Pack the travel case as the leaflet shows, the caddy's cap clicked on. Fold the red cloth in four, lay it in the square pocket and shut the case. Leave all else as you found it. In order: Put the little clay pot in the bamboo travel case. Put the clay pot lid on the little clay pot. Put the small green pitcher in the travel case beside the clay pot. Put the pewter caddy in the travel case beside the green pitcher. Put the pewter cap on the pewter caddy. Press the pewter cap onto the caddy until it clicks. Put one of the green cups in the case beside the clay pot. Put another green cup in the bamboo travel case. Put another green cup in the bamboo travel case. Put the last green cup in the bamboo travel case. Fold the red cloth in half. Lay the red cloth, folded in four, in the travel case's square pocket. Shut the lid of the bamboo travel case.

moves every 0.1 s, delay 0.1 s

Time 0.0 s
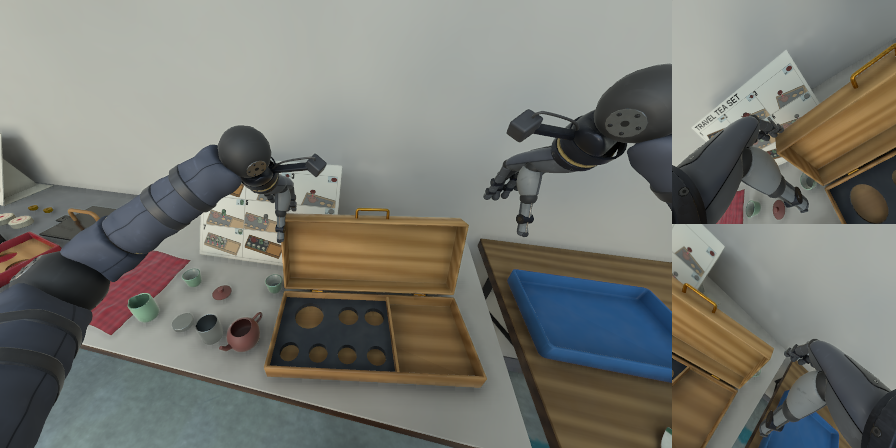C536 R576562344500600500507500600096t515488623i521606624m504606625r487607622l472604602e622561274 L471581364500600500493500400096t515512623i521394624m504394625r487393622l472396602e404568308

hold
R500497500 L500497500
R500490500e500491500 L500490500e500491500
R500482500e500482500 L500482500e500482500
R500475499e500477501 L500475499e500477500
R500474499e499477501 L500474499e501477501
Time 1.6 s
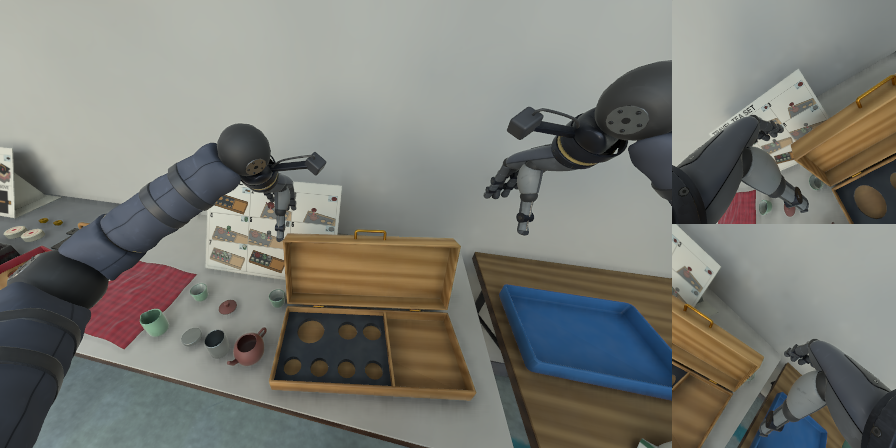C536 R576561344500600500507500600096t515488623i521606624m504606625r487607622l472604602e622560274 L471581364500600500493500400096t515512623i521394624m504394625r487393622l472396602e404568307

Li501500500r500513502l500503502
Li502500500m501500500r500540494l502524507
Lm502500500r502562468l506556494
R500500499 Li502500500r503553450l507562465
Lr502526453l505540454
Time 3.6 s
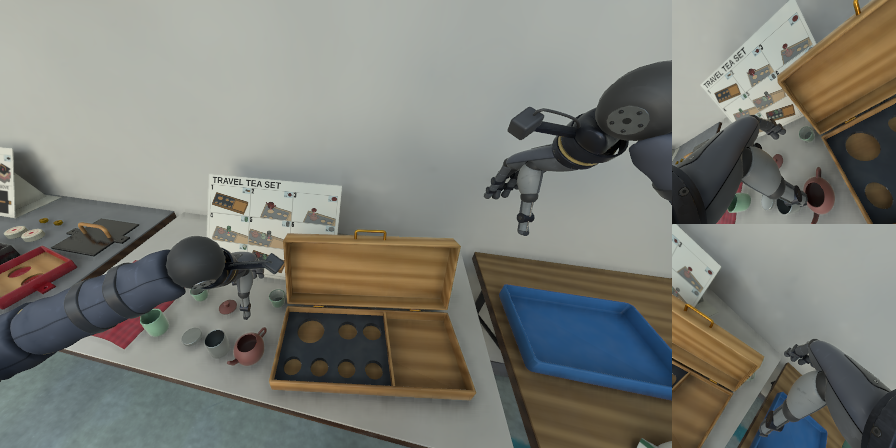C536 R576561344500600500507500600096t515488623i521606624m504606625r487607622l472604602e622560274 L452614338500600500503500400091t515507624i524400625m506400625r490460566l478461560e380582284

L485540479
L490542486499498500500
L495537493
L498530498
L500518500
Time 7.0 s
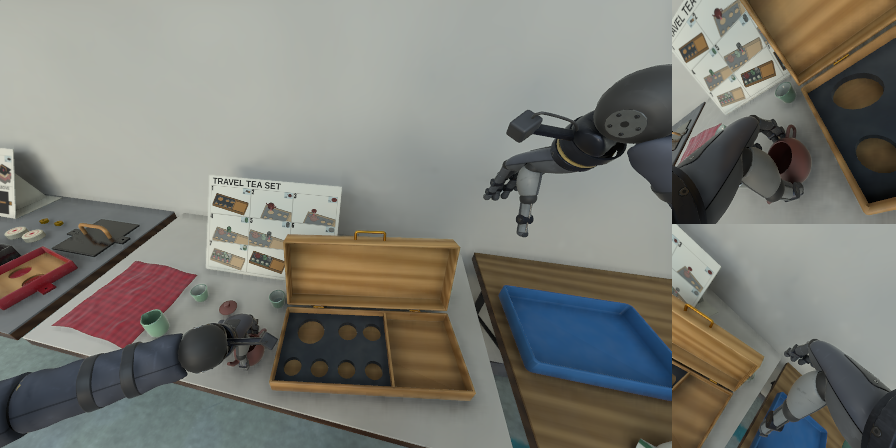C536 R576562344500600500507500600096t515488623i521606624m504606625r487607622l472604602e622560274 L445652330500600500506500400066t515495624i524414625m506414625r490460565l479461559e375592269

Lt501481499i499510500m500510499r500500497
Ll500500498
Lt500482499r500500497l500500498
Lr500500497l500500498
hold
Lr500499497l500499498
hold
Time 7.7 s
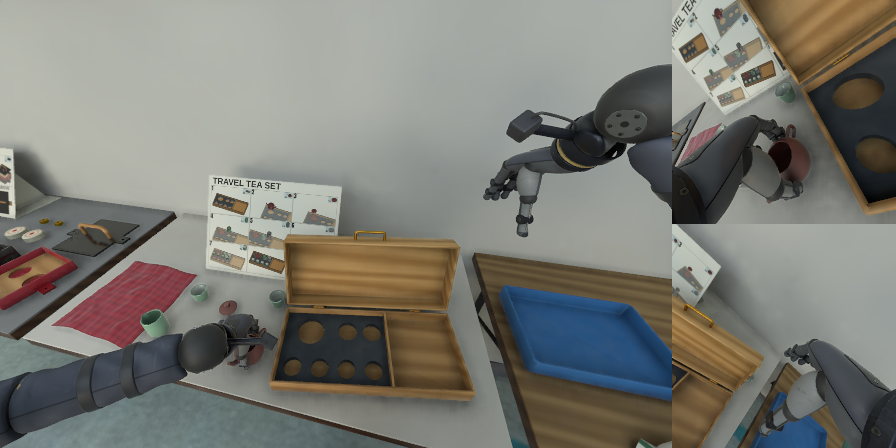C536 R576562344500600500507500600096t515488623i521606624m504606625r487607622l472604602e622560274 L445652330500600500506500400064t515493625i524415626m506414625r490460558l478459553e375592269

hold
Lr500499499l500499498
hold
L500493500
L500484500r500499499
L501477500501504500500
L503474501501511500500
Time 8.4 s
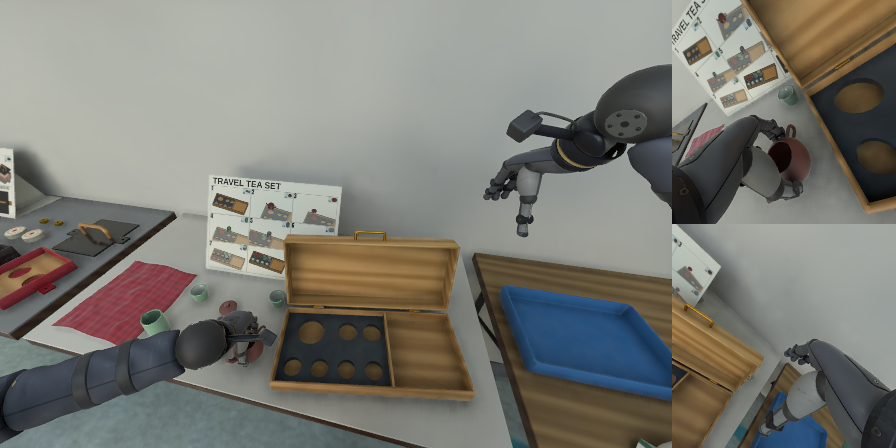C536 R576562344500600500507500600096t515488623i521606624m504606625r487607622l472604602e622560274 L446648329500600500506500400064t515493625i524415626m506414625r490458556l478458551e374591269

L508473503500516500500
L514474505499518500500
L519477507500519500500
L524480508500519500500
L527485509500519500500
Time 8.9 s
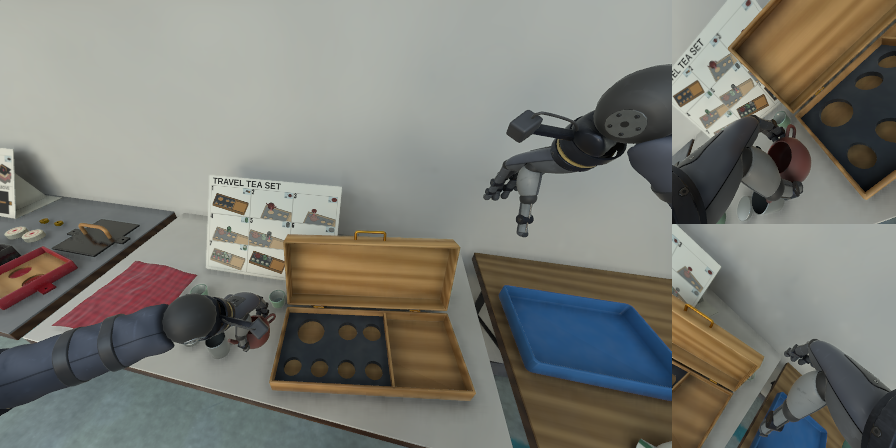C536 R576562344500600500507500600096t515488623i521606624m504606625r487607622l472604602e622560274 L452635332500600500476500403064t515493625i524415626m506414625r490458556l478458551e373585271

L529489510500519500500
L529493510500519500500
L530496510500519500500e515501521
L530500510500519500500e516501521
L530503510500519499500
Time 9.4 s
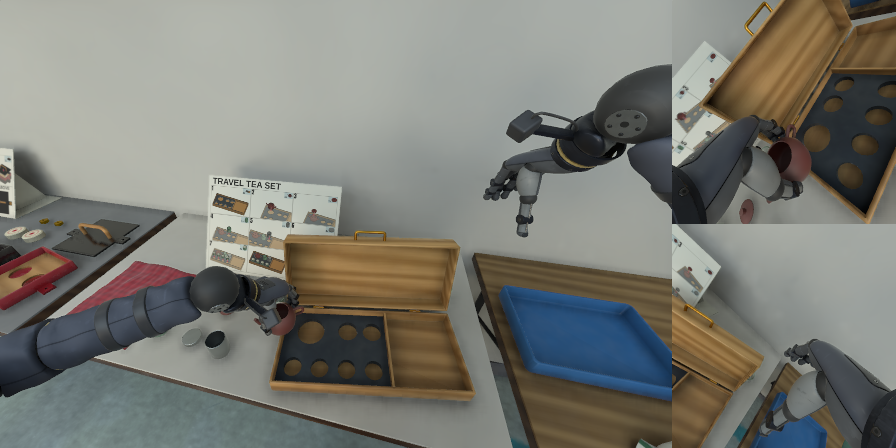C536 R576562344500600500507500600096t515488623i521606624m504606625r487607622l472604602e622560274 L468631337499600500443500418064t515493625i524415626m506414625r490458556l478458551e380586282

L528508510500519499500
L526512509500519500500
L521517507501518500500
L515520505501516500500
L507523502500511500500
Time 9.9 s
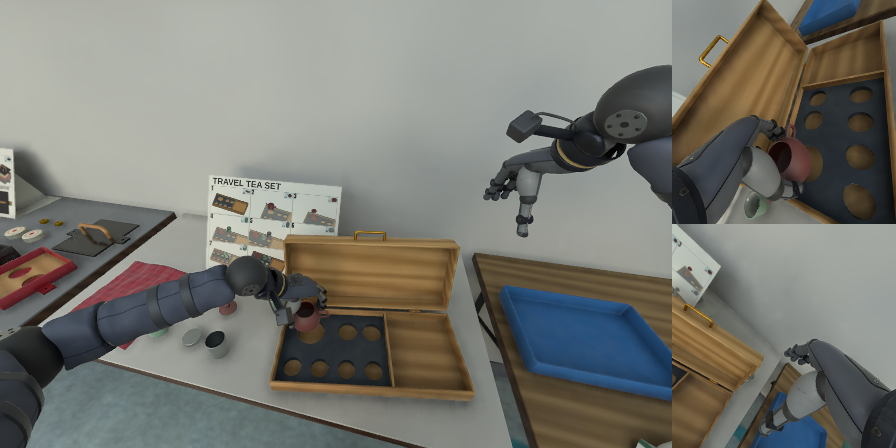C536 R576562344500600500507500600096t515488623i521606624m504606625r487607622l472604602e622560273 L481637341500600500419500441064t515493625i524415626m506414625r490458556l478458551e389588291

L502523500
L500516499
L500506500
L500500500
hold
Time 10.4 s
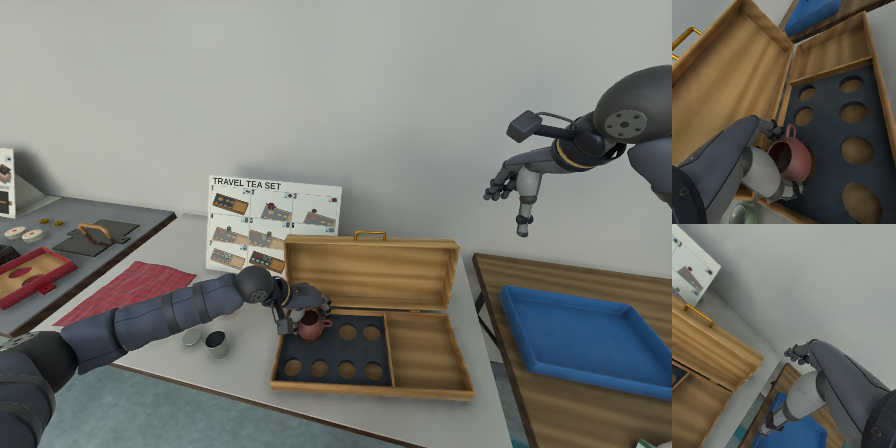C536 R576562344500600500507500600096t515488623i521606624m504606625r487607622l472604602e622560274 L483645342500600500415500447064t515493625i524415626m506414625r490458556l478458551e392592291

hold
L500500499
L500502498
L500504498
L500504499
L500504500
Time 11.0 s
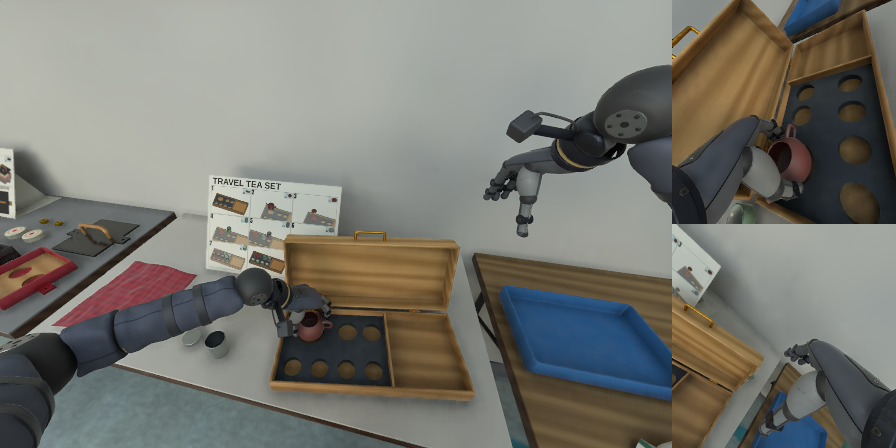C536 R576562344500600500507500600096t515488623i521606624m504606625r487607622l472604602e622560274 L482646341500600500415500447064t515493625i524415626m506414625r490458556l478458551e392592291

L500505500
L500505500
L500504500
L500504500
L500504500
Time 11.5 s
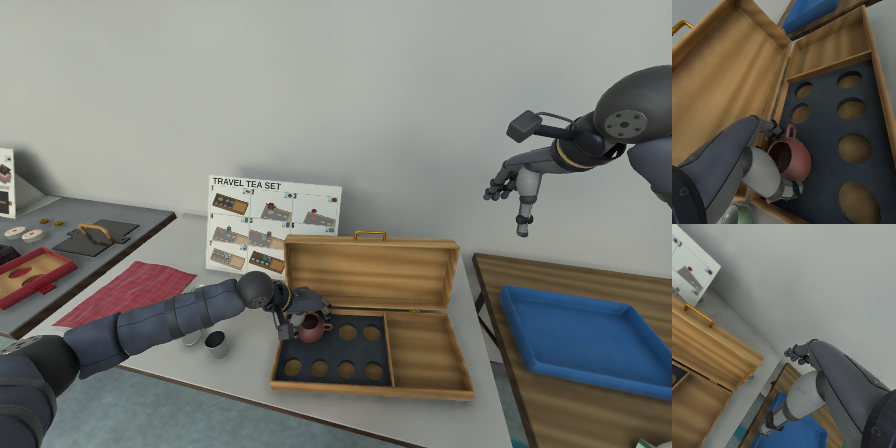C536 R576562344500600500507500600096t515488623i521606624m504606625r487607622l472604602e622560274 L483649341500600500415500447064t515493625i524415626m506414625r490458556l478458551e392593290

L499504500
L499504500
L500503499
L500502499
hold
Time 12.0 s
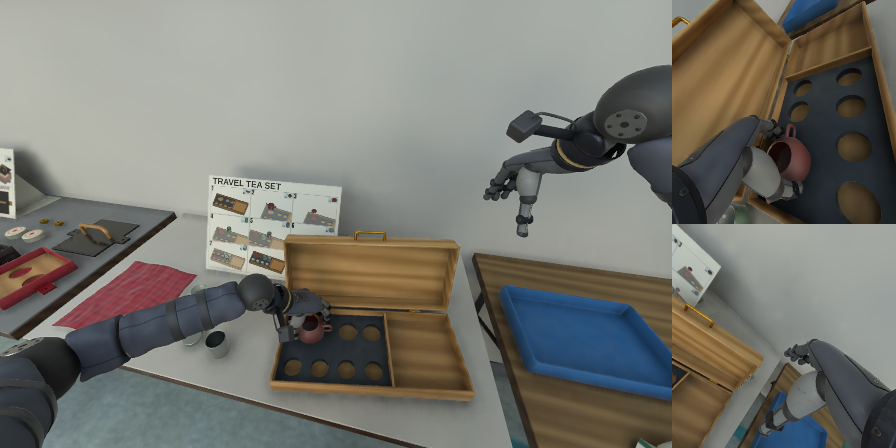C536 R576562344500600500507500600096t515488623i521606624m504606625r487607622l472604602e622560274 L483650341500600500415500447064t515493625i524415626m506414625r490458556l478458551e393594290

hold
L500500500500500500500
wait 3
Lt501486500i499507500m500508499r500499500
Lt500495500i500503500m500503500r500499500
Lt500501500i500499500m500499500r500501500
Lt500502500i500498500m500498500r500501500
Lt500503500i500496500m500496500
Lt500504500i500496500m500496500
Lt500505500i500494500m500494500r500500503l501502502
Lt500503500r500501504l500501503
Lr500501507l501502506
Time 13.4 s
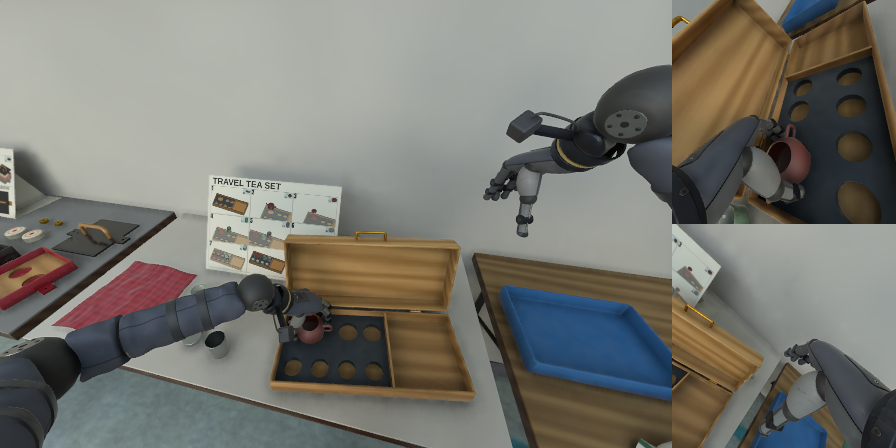C536 R576562344500600500507500600096t515488623i521606624m504606625r487607622l472604602e622560274 L483650341500600500415500447075t515499625i524409626m506409626r490458557l478459551e393594290

Ll500501504
Lr500501504
Lr500500502l500500502
L500499500r500500502
L500492500
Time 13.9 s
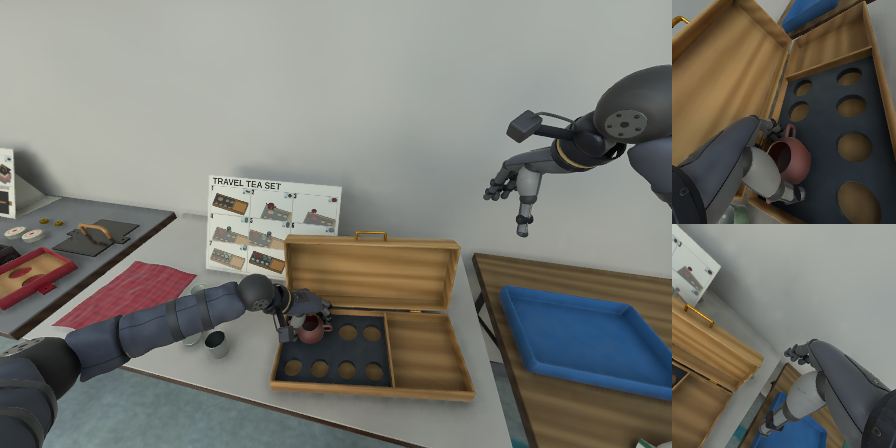C536 R576562344500600500507500600096t515488623i521606624m504606625r487607622l472604602e622560274 L483650341500600500415500447079t515501625i524407626m506406626r490460564l478461557e393594290

L499484500r500500502l501500502
L499478500
L500477499
L501484499
L500494500
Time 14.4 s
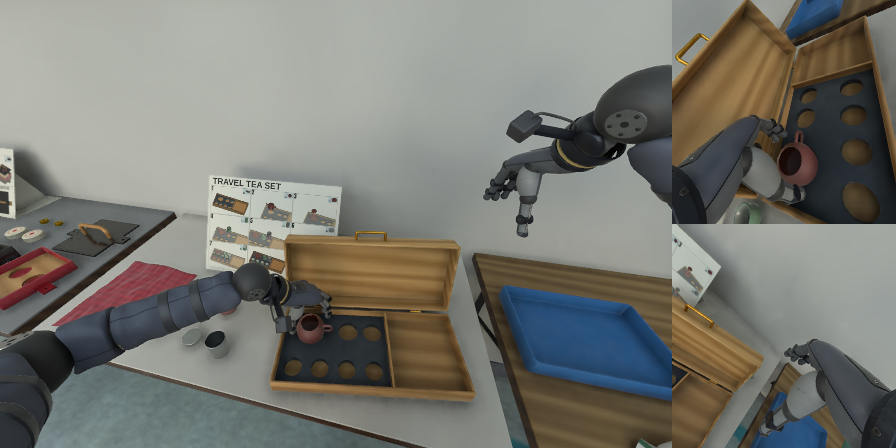C536 R576562344500600500507500600096t515488623i521606624m504606625r487607622l472604602e622560274 L482641341500600501415500447079t515501625i524406626m506406626r490459566l479461560e391591291

hold
hold
L499490499t500492500i500507500m500508500
L495481498t500489500i500511500m500512500
L479482495500499500500t500489500i500511500m500512500
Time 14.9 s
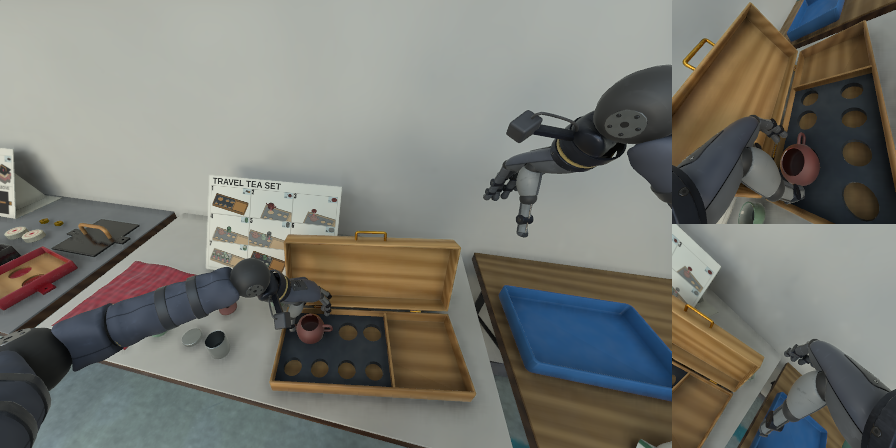C536 R576562344500600500507500600096t515488623i521606624m504606625r487607622l472604602e622560273 L482638341500600500415500447072t515497625i524410626m506410626r490459566l479461560e391590291

L461491491500497500500t500490500i500511500m500512500
L448497491500497500500t500490500i500511500m500512500
L444499494500497500500t500490500i500512500m500512500
L444501501500496500500t500491500i500506500m500506500
L446502508499496500500t500491500i500506500m500505500
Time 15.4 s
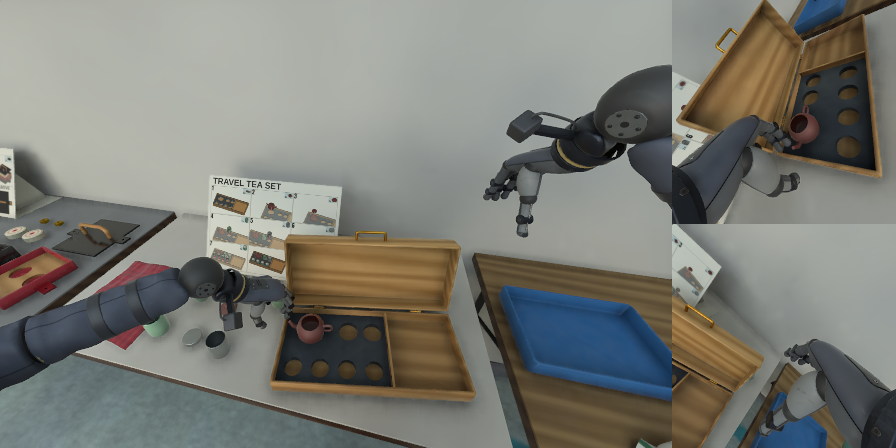C536 R576562344500600500507500600096t515488623i521606624m504606625r487607622l472604602e622560274 L459634338500600501418500443038t515481625i524428626m506429626r490459566l479461560e377583279

L447503516499497500500t500497499i499504499m500503499r500500499
L448504522500497500500t500498500i500503500m500503500e490488487
L452506529500496500500t500497499i500503499m500502499e496493496
L456508534500496500500t500490498i500505499m500504499r500500498l500500498
L462511536500497500500t500498500i500501500m500501500r499500500l500501500
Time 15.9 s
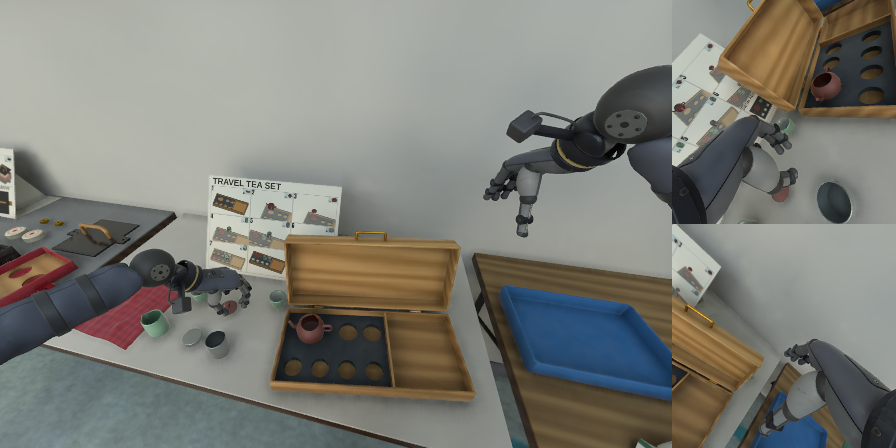C536 R576562344500600500507500600096t515488623i521606624m504606625r487607622l472604602e622560274 L432637350500600500422500437027t515475624i524433625m506433625r490459566l479461560e369576270

L469513534500497501500i500498501m500499501
L479516525t500504501i500497501r500500501l500500501
L489516515500498501500
L496511506
L499504501501500500500
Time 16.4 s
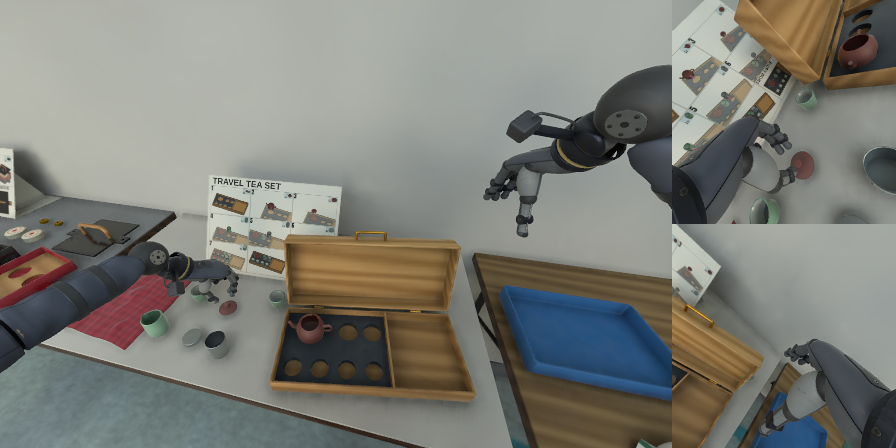C536 R576562344500600500507500600096t515488623i521606624m504606625r487607622l472604602e622560273 L420644363500600499425499434026t515474624i524433626m506433626r490460566l479461560e374581276

L500500500501500500500
hold
L500499500
L500501500
L501510500
L501519500
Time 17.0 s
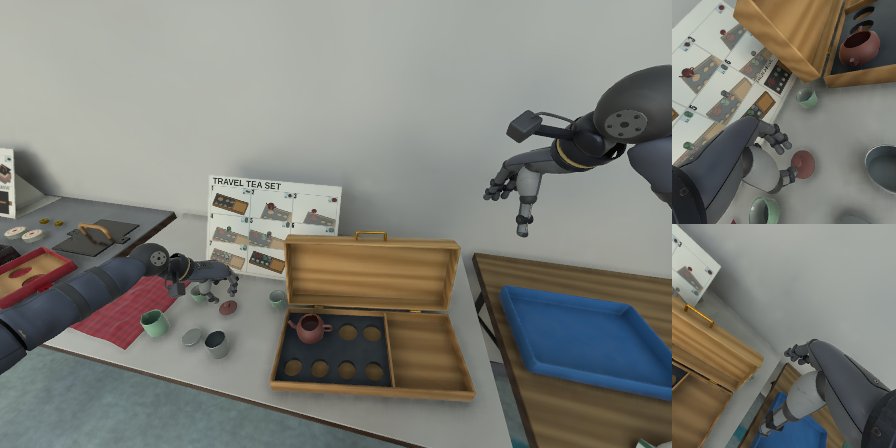C536 R576562344500600500507500600096t515488623i521606624m504606625r487607622l472604602e622560274 L420645363500600500425500434026t515474624i524433626m506433626r490460566l479461560e374581276

L501522500
L500519500
L500511500
hold
hold
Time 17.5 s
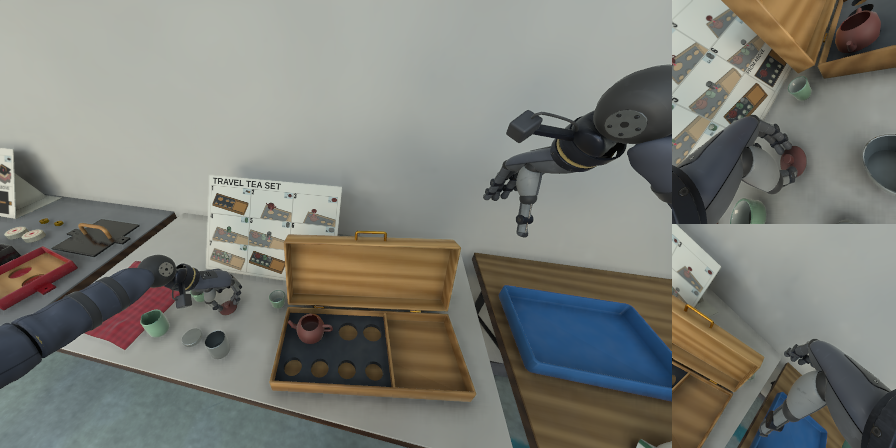C536 R576562344500600500507500600096t515488623i521606624m504606625r487607622l472604602e622560273 L420654363500600500425500434026t515474624i524433626m506433626r490460566l479461560e376585277

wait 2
Lt500495500i500506500m500506500
hold
Li500506499m500506499
Lt500496500i500506499m500506499
Lt500496500i500506500m500506500
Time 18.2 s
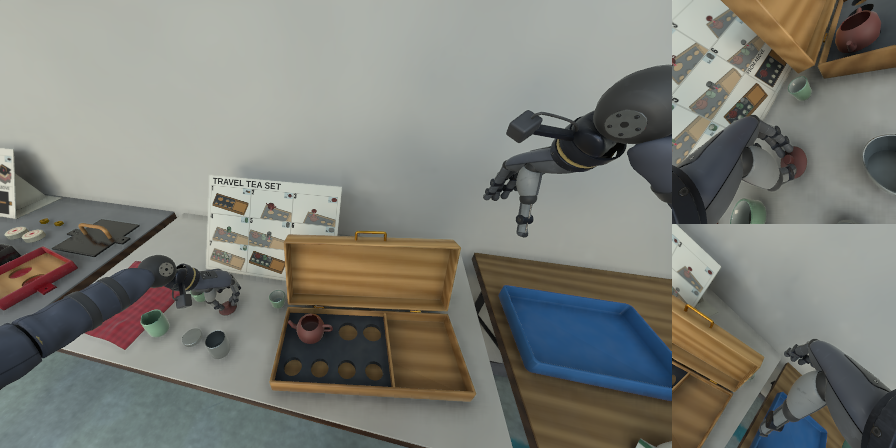C536 R576562344500600500507500600096t515488623i521606624m504606625r487607622l472604602e622560274 L420653363500600500425500434016t515470624i524439625m506439625r490460566l479461560e376585277

Lt500496500i500504500
Lt500501500i500504500m500505500
Li500506500m500505500
Lm500505500
Lt500496500i499500500m500500499
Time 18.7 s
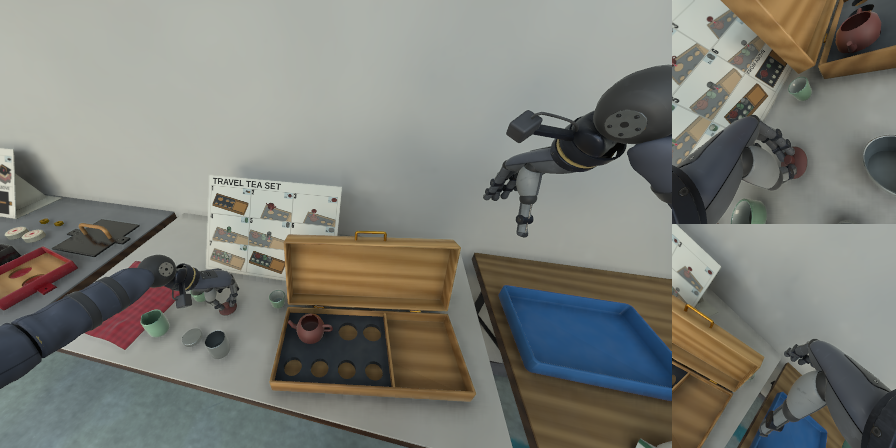C536 R576562344500600500507500600096t515488623i521606624m504606625r487607622l472604602e622560274 L420653363500600500425500434009t515470625i524445626m506446625r490460566l479461560e376585277

Lt500490498i499500499m500501499r500500499l500500499
Lt501485496i499502498m500502498r500500497l500500497
Lt502484495i499506497m500504498l501500497
Lt502487496m499505497r500500497
Lt502487496i498508497m499506497r500500497l501499498
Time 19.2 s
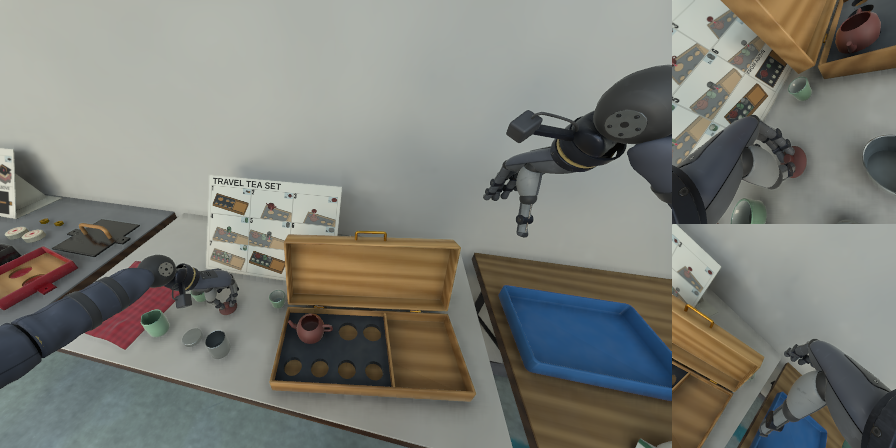C536 R576562344500600500507500600096t515488623i521606624m504606625r487607622l472604602e622560274 L420653363500600500425500434006t515466624i524445625m506447625r490460563l479461557e376585277

Ll500500498
Lr500500497l500500498
Li498508497r500500497l500500498
hold
Lr500499497l500499498
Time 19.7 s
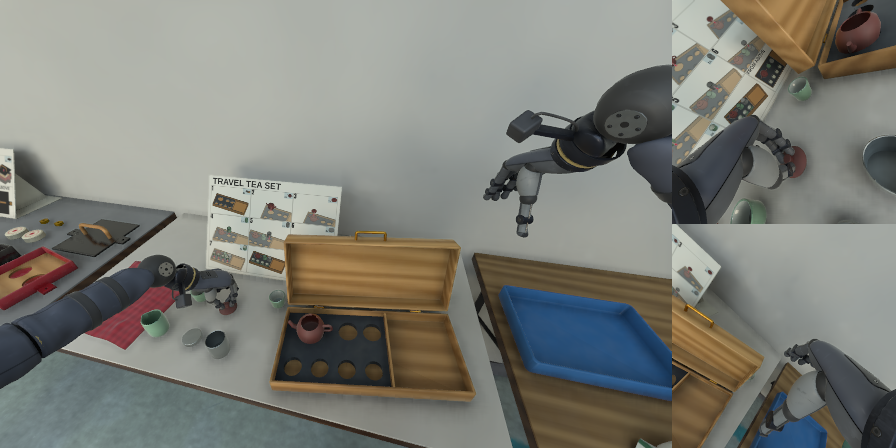C536 R576562344500600500507500600096t515488623i521606624m504606625r487607622l472604602e622560274 L420653363500600500425500434005t515467624i524445625m506448624r491460559l479460554e376585277

hold
hold
L500496500m500504499r499499499l500499499
L500487500
L503476496t502489497m500503499r499499499l500499499
L508468488t501491498i498507498m500502499r500499499
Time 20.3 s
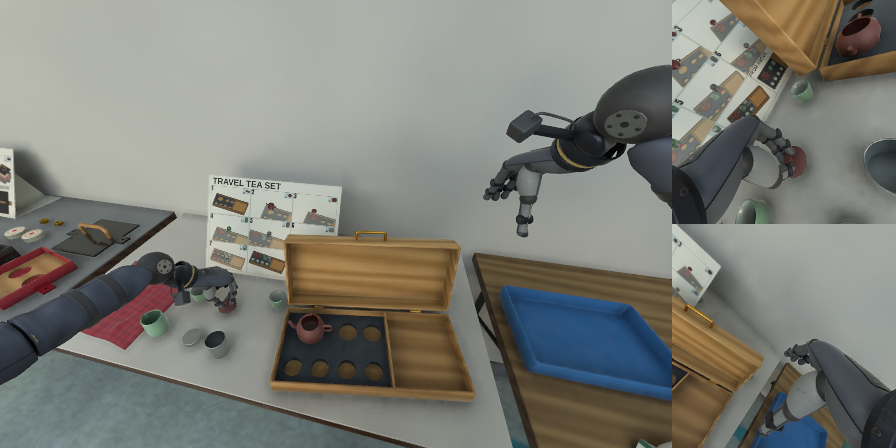C536 R576562344500600500507500600096t515488623i521606624m504606625r487607622l472604602e622560273 L420650363500600500425500434005t515467624i524445625m506448625r490458556l478459552e376584276

L517466479e487481488
L526469471e487481487
L534476466t502488496m500503498r500499500
L539481466t502487496i498508497m500504498
L544484470i498509497
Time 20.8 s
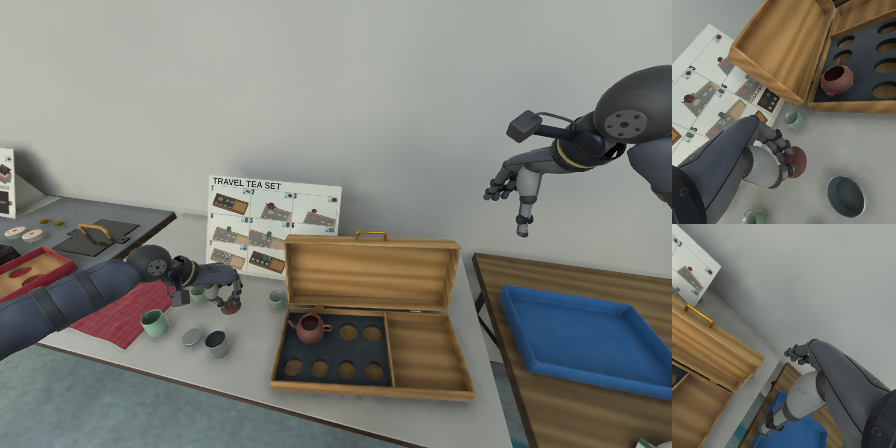C536 R576562344500600500507500600096t515488623i521606624m504606625r487607622l472604602e622560274 L433634350500600501425500434005t515467624i524445626m506448624r490457556l478458551e369576270

L547486475
L551489481
L553492488
L555495494t501489497i499508497m500503499
L555497501t501491498i499507497m500502499e530515536
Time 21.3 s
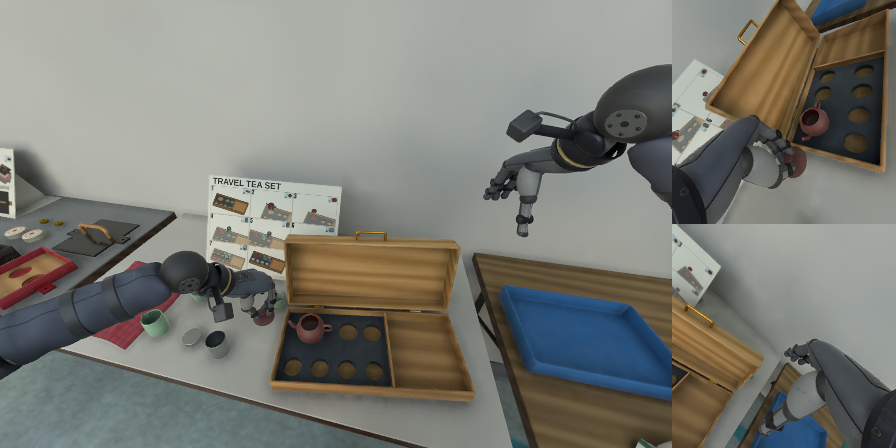C536 R576562344500600500507500600096t515488623i521606624m504606625r487607622l472604602e622560274 L459628339500600500425500434005t515467624i524445626m506448624r490457556l478458551e373579276

L553502506
L549508510
L536516509
L517524505
L503523500t502489496i498508497m500503498
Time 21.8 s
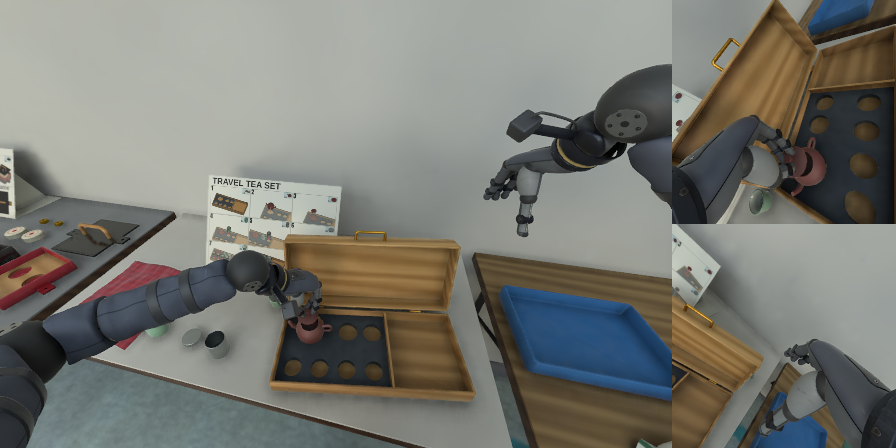C536 R576562344500600500507500600096t515488623i521606624m504606625r487607622l472604602e622560273 L482633342499600500425500434005t515467625i524445626m506448625r490457556l478458551e390587292

L498512499t502491497i498507498m500503499
hold
R501500500 Lm500502499
Li498507497
L500500501
